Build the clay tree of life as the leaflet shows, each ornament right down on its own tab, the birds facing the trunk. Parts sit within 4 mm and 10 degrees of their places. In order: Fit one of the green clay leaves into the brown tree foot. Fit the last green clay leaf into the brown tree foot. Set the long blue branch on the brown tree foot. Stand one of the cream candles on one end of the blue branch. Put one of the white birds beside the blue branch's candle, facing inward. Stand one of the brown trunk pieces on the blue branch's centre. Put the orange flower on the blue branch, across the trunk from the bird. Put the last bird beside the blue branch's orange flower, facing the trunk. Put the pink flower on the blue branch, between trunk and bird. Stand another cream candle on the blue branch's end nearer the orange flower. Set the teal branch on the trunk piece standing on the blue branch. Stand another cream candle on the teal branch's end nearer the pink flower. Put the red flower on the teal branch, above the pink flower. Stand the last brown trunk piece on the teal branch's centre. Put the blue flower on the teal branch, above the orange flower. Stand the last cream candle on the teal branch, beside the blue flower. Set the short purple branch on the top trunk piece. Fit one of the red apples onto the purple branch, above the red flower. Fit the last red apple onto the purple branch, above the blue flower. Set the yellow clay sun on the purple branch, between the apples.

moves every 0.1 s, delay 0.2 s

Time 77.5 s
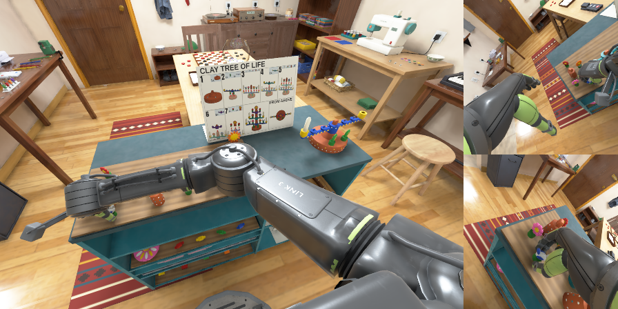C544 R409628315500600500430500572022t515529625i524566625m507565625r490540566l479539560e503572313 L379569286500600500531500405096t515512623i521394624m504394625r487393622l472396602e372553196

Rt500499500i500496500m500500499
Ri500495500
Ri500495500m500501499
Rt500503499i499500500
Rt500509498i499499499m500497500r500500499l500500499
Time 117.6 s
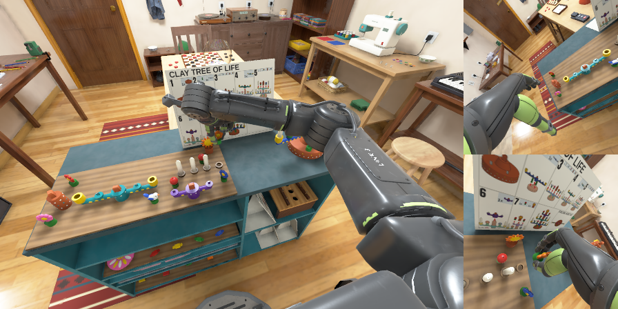C544 R487600371500600500536500593016t515531624i523561625m506562625r490543556l478541551e553559333 L378569286500600500531500405096t515512623i521394624m504394625r487393622l472396602e372553195

R562482517t501511497e550493491
R564487518t500510497e551497487
R564491517t500511497m500493497e548497484
R564492517t500513497i499495499m500492497
R564492517t500514496i499494498
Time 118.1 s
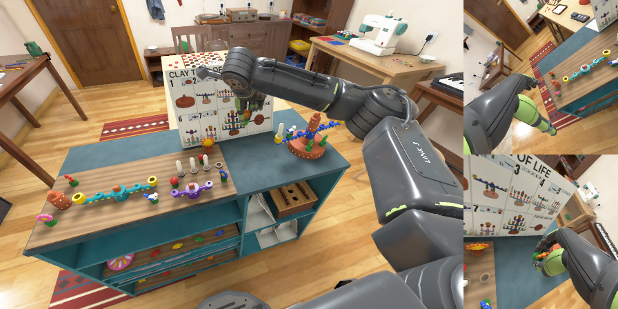C544 R512586379500600500536500593016t515531624i524561625m506562625r490543556l478541551e575551329 L379569286500600500531500405096t515512623i521394624m504394625r487393622l472396602e371553195

R564492518500500500500t500515495m499491496
R563494518
R564494517
R564493517500500500500
R564494517
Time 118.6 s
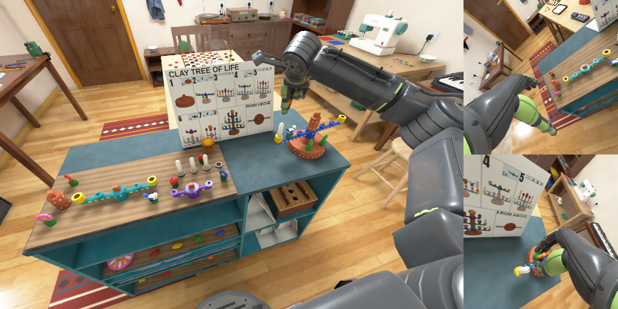C544 R546582389500600500536500593015t515531624i524560625m506562625r490543556l478541551e596551319 L378569286500600500531500405096t515512623i521394624m504394625r487393622l472396602e371553195

R564499517
R560506517
R549519514e510503489
R536531510
R519535505
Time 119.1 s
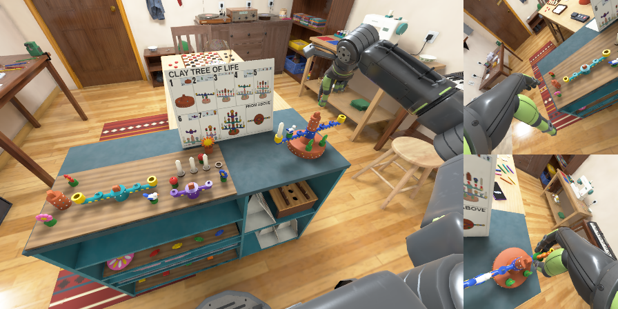C544 R580582399500600499536500593015t515531624i524560625m506562625r490543556l478541551e606552311 L378569286500600500531500405096t515512623i521394624m504394625r487393622l472396602e371553195

R506533501
R500524499t501512497i499496499m500492497
R499515499t500510498i499497499m500493497
R499508500
R499505499
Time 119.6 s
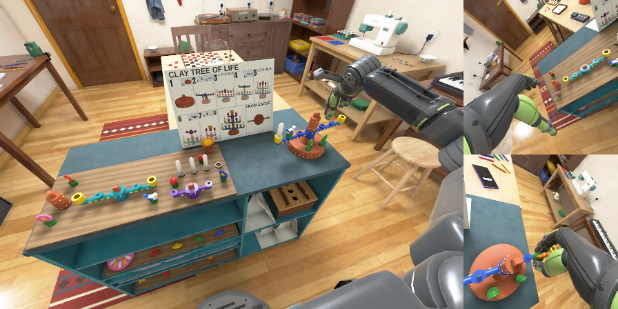C544 R590599402500600500536500593015t515531624i524560625m506562625r490543556l478541551e609556307 L378569286500600500531500405096t515512623i521394624m504394625r487393622l472396602e371553195

R500503499
R500502499
R500501500
R500500500
R500500499
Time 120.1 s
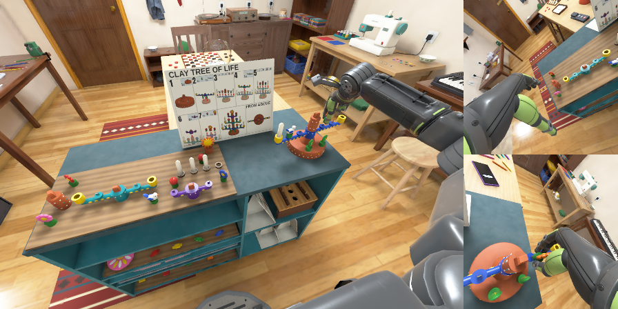C544 R590602402500600500536500593016t515530625i523560625m506561624r490543556l478541551e609557307 L378569286500600500531500405096t515512623i521394624m504394625r487393622l472396602e371553195

hold
hold
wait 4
R499499499
hold
R499499499
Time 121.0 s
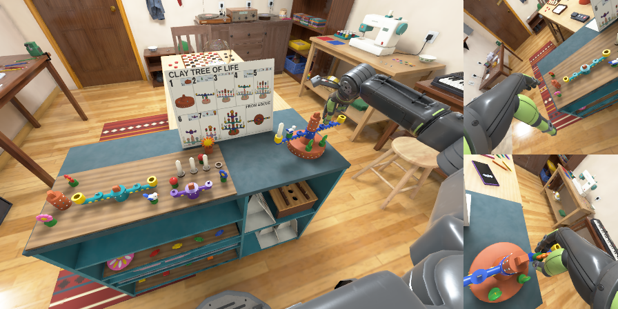C544 R590603402500600500536500593016t515530625i523560625m506561624r490543556l478541551e609558307 L378569286500600500531500405096t515512623i521394624m504394625r487393622l472396602e371553195

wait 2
R500499500500499500500
R499499501498498500500
R498500502497497500500
R497500503497497500500
R498500503497497500500
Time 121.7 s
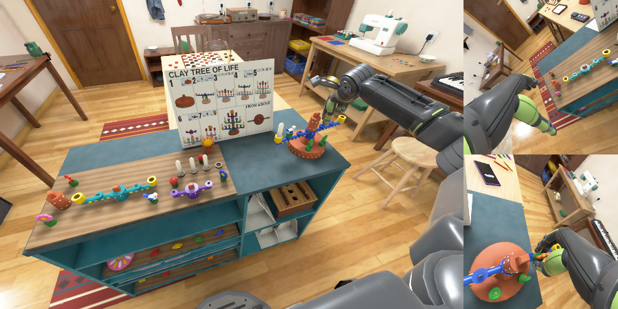C544 R590603402501600499535501594016t515530625i523560625m506561624r490543556l478541551e609558308 L378569286500600500531500405096t515512623i521394624m504394625r487393622l472396602e371553195

R498500502
hold
R501500499
R501501499
R501502499
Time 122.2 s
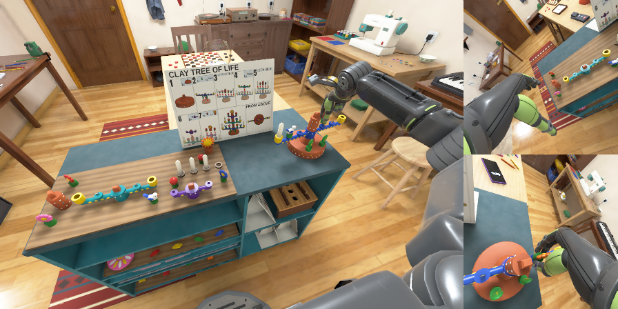C544 R589604403501600495531505595016t515530625i523560625m506561624r490543556l478541551e606558310 L378569286500600500531500405096t515512623i521394624m504394625r487393622l472396602e371553195

R500503499
R500503499
R500502499
R500501499t500511497m501494498
hold
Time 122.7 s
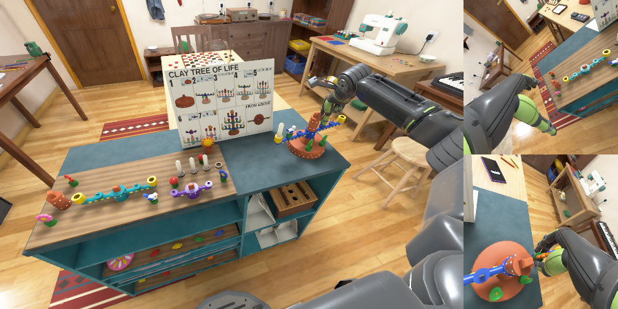C544 R589605403501600495531505595016t515530625i523560625m506561624r490543556l478541551e606558310 L378569286500600500531500405096t515512623i521394624m504394625r487393622l472396602e371553195

hold
hold
R499500499
R499502499
R500503499
